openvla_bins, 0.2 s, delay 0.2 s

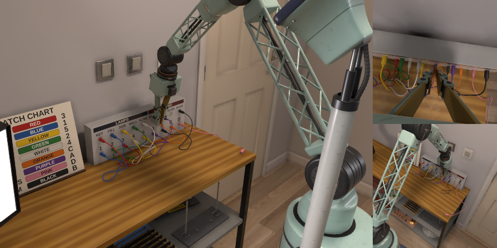R -132 -19 1698, -19 81 55, 70 -28 65, 12. Camera 849, 4 -90 -43

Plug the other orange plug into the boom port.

125 127 130 129 128 129 0
